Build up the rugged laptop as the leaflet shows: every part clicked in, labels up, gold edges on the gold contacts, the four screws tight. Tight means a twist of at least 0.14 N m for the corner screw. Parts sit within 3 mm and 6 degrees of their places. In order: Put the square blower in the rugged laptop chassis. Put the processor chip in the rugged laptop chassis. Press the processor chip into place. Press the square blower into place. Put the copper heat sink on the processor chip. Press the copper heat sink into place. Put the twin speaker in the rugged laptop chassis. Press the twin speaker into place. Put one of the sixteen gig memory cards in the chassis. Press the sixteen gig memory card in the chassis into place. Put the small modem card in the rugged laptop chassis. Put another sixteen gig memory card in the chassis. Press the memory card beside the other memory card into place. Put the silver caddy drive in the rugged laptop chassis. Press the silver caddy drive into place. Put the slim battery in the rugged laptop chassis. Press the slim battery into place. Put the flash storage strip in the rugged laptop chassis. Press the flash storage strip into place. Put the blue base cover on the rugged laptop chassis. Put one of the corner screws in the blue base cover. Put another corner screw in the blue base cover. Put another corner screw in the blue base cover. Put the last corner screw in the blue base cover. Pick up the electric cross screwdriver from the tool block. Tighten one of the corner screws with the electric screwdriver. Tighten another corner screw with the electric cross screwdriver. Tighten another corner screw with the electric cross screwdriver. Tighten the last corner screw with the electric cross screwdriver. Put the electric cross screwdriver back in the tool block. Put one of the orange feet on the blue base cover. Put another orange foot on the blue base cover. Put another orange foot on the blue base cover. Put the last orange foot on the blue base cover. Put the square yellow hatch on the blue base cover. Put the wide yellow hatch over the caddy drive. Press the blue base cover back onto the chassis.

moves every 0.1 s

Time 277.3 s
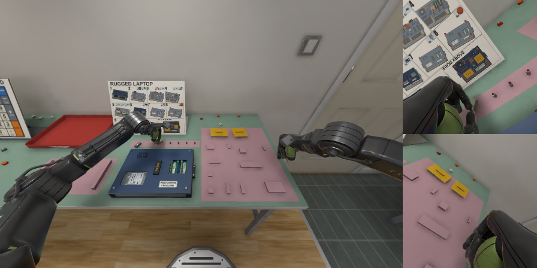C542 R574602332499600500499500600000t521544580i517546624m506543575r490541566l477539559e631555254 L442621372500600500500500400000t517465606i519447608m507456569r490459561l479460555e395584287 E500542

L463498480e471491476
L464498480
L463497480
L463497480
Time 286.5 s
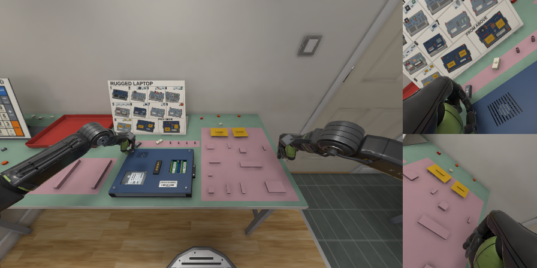C542 R574602332500600500499500600000t521544580i517546624m506543575r490541566l477539559e631554255 L415622358500600500500500400000t517465607i519447609m507456569r490458561l479460555e376577267 E500542

hold
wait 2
L500498499
hold
L499498499
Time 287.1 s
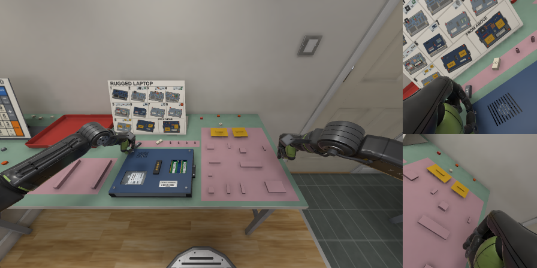C542 R574602332500600500499500600000t521544580i517546624m506543575r490541566l477539559e631554255 L415622358500600500500500400000t517465607i519447609m507456569r490458561l479460555e376577267 E500542

L498499500
L498499500
L499500500
hold
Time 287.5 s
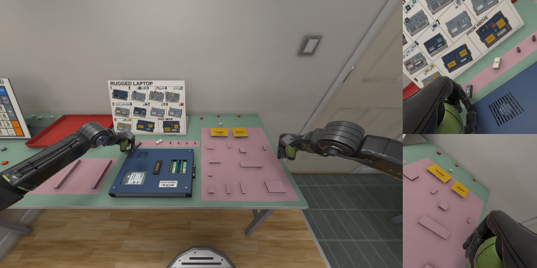C542 R574602332500600500499500600000t521544580i517546624m506543575r490541566l477539559e631554255 L414622358500600500500500400000t517465607i519447609m507456569r490458561l479460555e376577267 E500542

L500501499
L500501499
L500501499
L500501499
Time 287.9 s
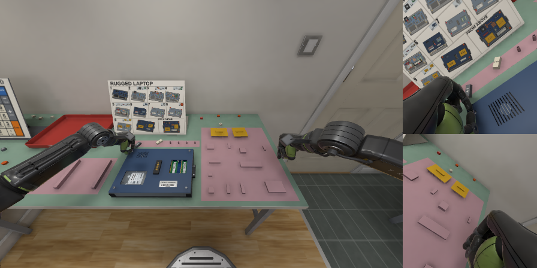C542 R574602332500600500499500600000t521544580i517546624m506543575r490541566l477539559e631554255 L414623358500600500500500400000t517465607i519447609m507456569r490458561l479460555e376577267 E500542

L500501499
L500499499
hold
hold
